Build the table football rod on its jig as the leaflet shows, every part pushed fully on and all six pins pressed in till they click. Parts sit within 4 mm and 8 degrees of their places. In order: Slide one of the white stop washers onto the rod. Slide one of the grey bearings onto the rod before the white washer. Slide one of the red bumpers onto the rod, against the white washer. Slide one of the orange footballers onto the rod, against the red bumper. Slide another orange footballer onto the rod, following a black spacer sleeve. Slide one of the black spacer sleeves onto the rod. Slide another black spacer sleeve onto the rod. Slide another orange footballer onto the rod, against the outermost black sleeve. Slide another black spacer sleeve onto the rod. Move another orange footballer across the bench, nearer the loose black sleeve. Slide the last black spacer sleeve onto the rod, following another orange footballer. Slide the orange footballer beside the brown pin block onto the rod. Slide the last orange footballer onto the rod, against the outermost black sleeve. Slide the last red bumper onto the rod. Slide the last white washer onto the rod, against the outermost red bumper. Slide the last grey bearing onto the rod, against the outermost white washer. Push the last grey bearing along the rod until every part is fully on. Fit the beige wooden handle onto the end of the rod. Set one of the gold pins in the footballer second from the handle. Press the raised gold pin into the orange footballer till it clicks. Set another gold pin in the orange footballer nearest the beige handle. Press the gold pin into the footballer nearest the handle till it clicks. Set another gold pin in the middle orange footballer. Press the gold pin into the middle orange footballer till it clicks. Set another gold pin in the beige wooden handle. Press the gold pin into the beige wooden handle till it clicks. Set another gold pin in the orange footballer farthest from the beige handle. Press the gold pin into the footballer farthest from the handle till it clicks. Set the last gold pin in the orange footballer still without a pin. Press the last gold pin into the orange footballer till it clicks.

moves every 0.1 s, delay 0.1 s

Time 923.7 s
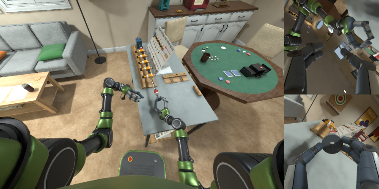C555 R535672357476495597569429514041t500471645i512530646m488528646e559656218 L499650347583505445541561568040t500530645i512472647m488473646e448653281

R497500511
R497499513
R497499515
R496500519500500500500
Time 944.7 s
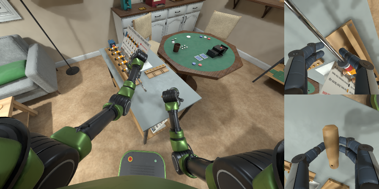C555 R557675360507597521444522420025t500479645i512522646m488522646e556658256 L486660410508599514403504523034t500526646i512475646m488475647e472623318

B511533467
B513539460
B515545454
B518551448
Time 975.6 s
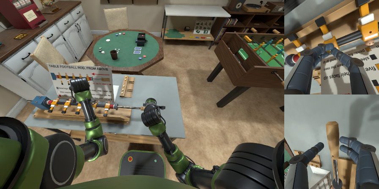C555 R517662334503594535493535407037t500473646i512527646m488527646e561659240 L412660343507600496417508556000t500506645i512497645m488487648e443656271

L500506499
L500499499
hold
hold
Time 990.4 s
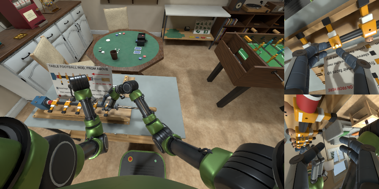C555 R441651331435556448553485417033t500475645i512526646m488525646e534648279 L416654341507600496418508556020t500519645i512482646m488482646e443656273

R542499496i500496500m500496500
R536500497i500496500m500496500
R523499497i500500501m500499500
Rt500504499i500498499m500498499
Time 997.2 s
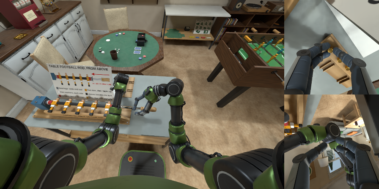C555 R496628313435556448553485417019t500481645i512518646m488518647e554656267 L458683383500600500434500575004t500511646i512489647m488490647e456650287

Lt500493496i500505497m500506497
Lt500490495i500507496m500508496
L500498499i500507497m500507497
L500497499t500492497
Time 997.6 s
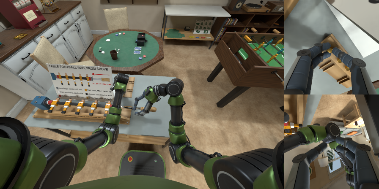C555 R496628313435556448553485417019t500481645i512518646m488518647e554656267 L458683383500600500434500576001t500509645i512489646m488492646e456650287

L500494499i500508497
L500492499
L500490499
L500488499
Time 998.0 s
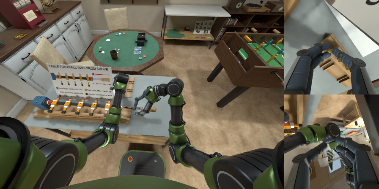C555 R496628313435556448553485417019t500481645i512518646m488518647e554656267 L458682383500600500434500576001t500509645i512489646m488492646e456650287

L501483498499501501500
L503477494499504502500
L506468479498510503500
L507460463497516503500
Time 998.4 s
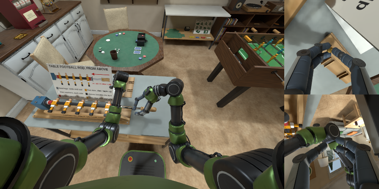C555 R496628313435556448553485417019t500481645i512518646m488518647e554656267 L458677382499600500435500576001t500509645i512489646m488492646e456650289

L499459449497516501500
L487462443497513498500
L472469441497509496500
L463475442497506495500
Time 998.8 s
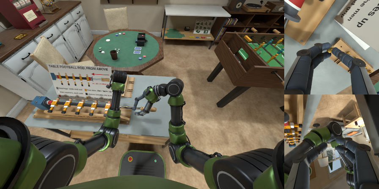C555 R495628313435556448553485417019t500481645i512518646m488518647e554656267 L458664368497600498449501586001t500509645i512489646m488492646e455653282

L458483447497505495500
L458489452497503496500
L463494461497502498500
L471497471
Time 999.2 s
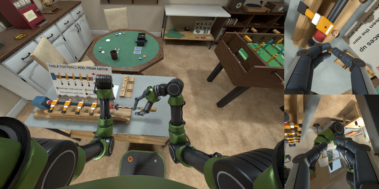C555 R496628313435556448553485417019t500481645i512518646m488518647e554656267 L445657350503600495455506589001t500509645i512489646m488492646e450656272

L483499483498501500500
L492500492
hold
hold
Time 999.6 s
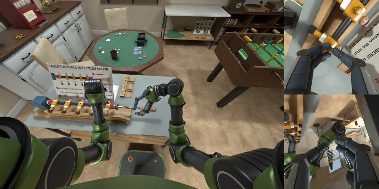C555 R496628313435556448553485417019t500481645i512518646m488518647e554656267 L438656343504600493456508590001t500509645i512489646m488492646e448657267

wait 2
L501500499
L503501499
L504503499i500509497m500505499
L503505499
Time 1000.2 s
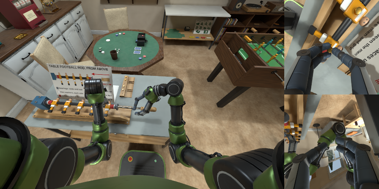C555 R496628313435556448553485417019t500481645i512518646m488518647e554656267 L438657343504600493456508590001t500509645i512489646m488492646e448657267

L501506499
L500507499
L500507499
L500506499
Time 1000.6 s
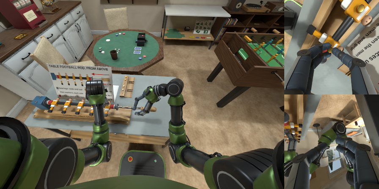C555 R496628313435556448553485417019t500481645i512518646m488518647e554656267 L439659343504600492456508590001t500509645i512489646m488493647e448658266

L501506499501500500500
L501506499
L501506499
L500506499t500494498i500507497m500504498
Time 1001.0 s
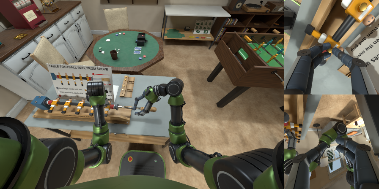C555 R496628313435556448553485417019t500481645i512518646m488518647e554656267 L439661343504600493456508590001t500509645i512490646m488493647e448658264

L500506499t500493497i500508496
L500499499m500505497
Lm500505498
hold
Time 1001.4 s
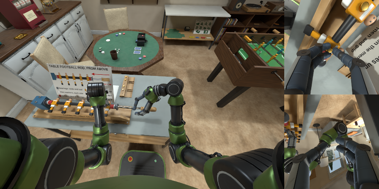C555 R496628313435556448553485417019t500481645i512518646m488518647e554656267 L439662343504600493456508590001t500509645i512490646m488493646e448658262

hold
hold
hold
Lt500496498i500505498m500503499
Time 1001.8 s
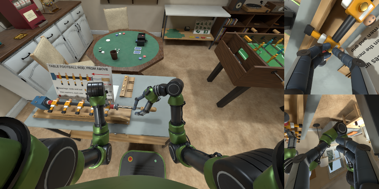C555 R496628313435556448553485417019t500481645i512518646m488518647e554656267 L439662343504600493456508590001t500509645i512490646m488493646e448658263

Lt500499500i500501500m500501500
Lt500501500i500499500m500499500
Lt500502500i500498500m500497500
Lt500503500i500496500m500496500
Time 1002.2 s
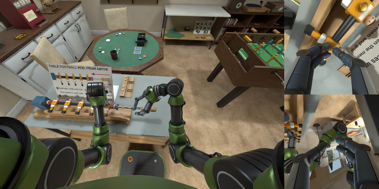C555 R496628313435556448553485417019t500481645i512518646m488518647e554656267 L439662343504600493456508590004t500511645i512488646m488492647e448658263

Lt500507500i500494500m500491500
Lt500507500i500492500m500490500
Li500496500m500494500
Li500499500
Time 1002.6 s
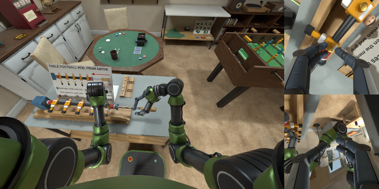C555 R496628313435556448553485417019t500481645i512518646m488518647e554656267 L439662343504600493456508590018t500517645i512481646m488483647e448658263

Li500501500
L500496499
L500490499
L501485499
L502485497
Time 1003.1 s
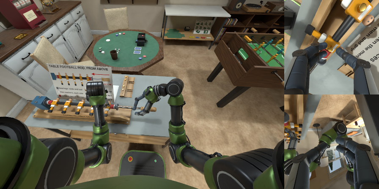C555 R496628313435556448553485417019t500481645i512518646m488518647e554656267 L439660343504600493456508590020t500519645i512482646m488482647e448658264

L504489492
L507494485499500500500
L508500481
L506508486
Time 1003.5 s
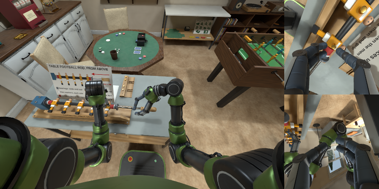C555 R496628313435556448553485417019t500481645i512518646m488518647e554656267 L440657340504600493456508590020t500519645i512482646m488482647e448658265

L503513492
L501514498
L501513499
L501512499t500502501
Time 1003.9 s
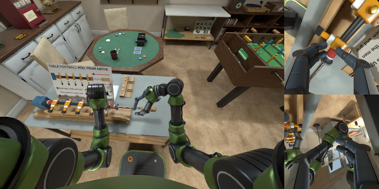C555 R496628313435556448553485417019t500481645i512518646m488518647e554656267 L441660338503600493456508590018t500517644i512482646m488482647e449658260

L500513498t500504502
L500512498t500506503
Lt500507504
Lt500509505
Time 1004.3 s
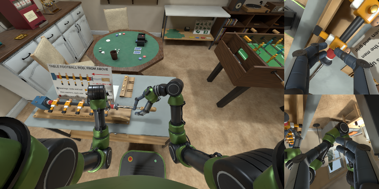C555 R495629313435556448553485417019t500481645i512518646m488518647e554656268 L441661339503600495456506590015t500514642i512482646m488482647e449659259

Lt500510505
Lt500511506
Lt500512506
L501513498t500513506
L501514498t500514506
Lt500515505
Lt500514504
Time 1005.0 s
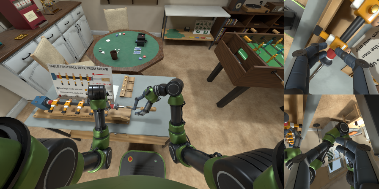C555 R495629313435556449553485417019t500481645i512518646m488518647e554656268 L441661339503600494456506590018t500517645i512482646m488482647e449659259

hold
Lt500514504
hold
Lt500514504
R500499501499501500500 L500508499
R500498501496503501500 L500502499t500515503
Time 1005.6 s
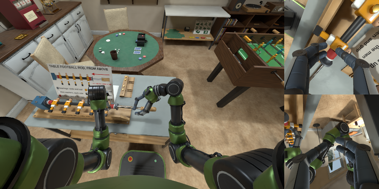C555 R495628313435556449553485417019t500481645i512518646m488518647e554656268 L441661338503600494456506590019t500518646i512482646m488482647e449659259

R501496502493505501500 L501493502498500499500
R501494502488509502500 L505483510499499500500t500514503
R503492503483512503500 L512478522500498502500
R504489502478516504500 L522483538501497504500t500494498
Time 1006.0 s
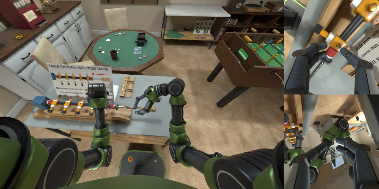C555 R496627314430550448548478415019t500481645i512518646m488518647e555656267 L442658339503600493456507589032t500531649i512482646m488482647e449658261

R506487502475519505500 L530494551502496505500t500489497
R506487503473520505500 L534505559502495505500t500489497
R505487503472520505500 L534511562502495505500
R505487504472520505500 L533515562503495506500
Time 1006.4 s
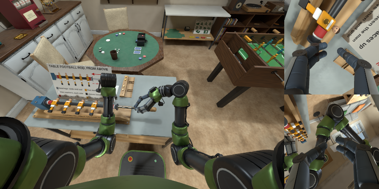C555 R497622315417531453531455416019t500481645i512518646m488518647e556656265 L451657356498600494451504587022t500521646i512482646m488482647e452655276

R504486503472520505500 L532517563503495506500
R505486503472520505500 L529518563503495506500
R505486502473520506500 L526518565503494506500
R505486503473520506500 L522519566503494505500
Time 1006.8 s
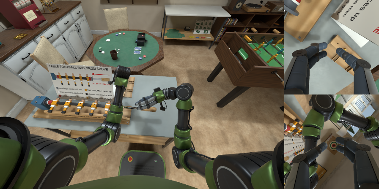C555 R498617316407513467516431430019t500481645i512518646m488518647e558657261 L461662378491599496446499584021t500520645i512482646m488482647e458649290

R504487503472520506500 L516519567503493504500
R504486503472520506500 L506519568503493500500
R504487503473520506500 L497519567503494496500
R504487503474519506500 L488517564503495492500
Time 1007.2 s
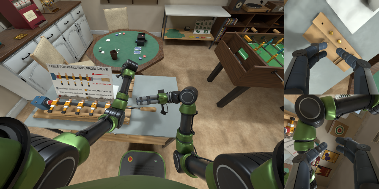C555 R500612318401499488507412453019t500481645i512518646m488518647e558658256 L466669401487599496439495579021t500520645i512482646m488482647e464638305

R503488502477517506500 L485515556503495490500
R502490501481513505500 L484511545504496491500
R502493501487509503500 L488508531503497493500
R501496500493505502500 L493504517
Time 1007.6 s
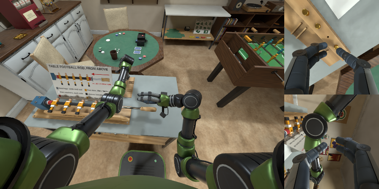C555 R501609320401492509506403476019t500481645i512518646m488518647e559659252 L462674419497600498435499576021t500520645i512482646m488482647e462624320

L496501507502499498500
hold
hold
hold
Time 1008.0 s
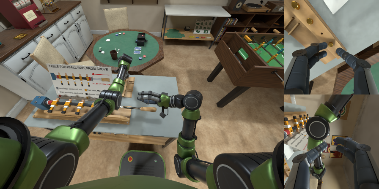C555 R501608320401491512506402480019t500481645i512518646m488518647e559659251 L461675423499600500434500575021t500520645i512482646m488482647e460620324

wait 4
R499499499
hold
hold
R500500499
hold
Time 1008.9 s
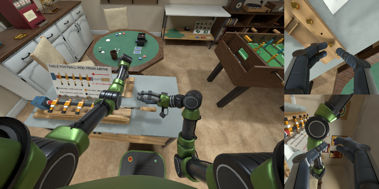C555 R501608320401491512506402480019t500481645i512518646m488518647e559659251 L461675423499600500434500575021t500520645i512482646m488482647e460620323

L500500498
L500505498500500499500
L500512498
L500517499
L500517499
L500514499
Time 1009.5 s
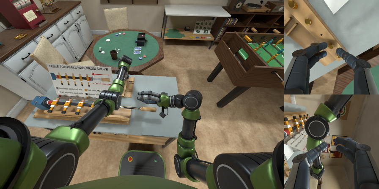C555 R501608320401491512506402480019t500481645i512518646m488518647e559659251 L461678422500600500434500575021t500520645i512482646m488482647e460620323

L500510499
L500506498
L500502499
hold
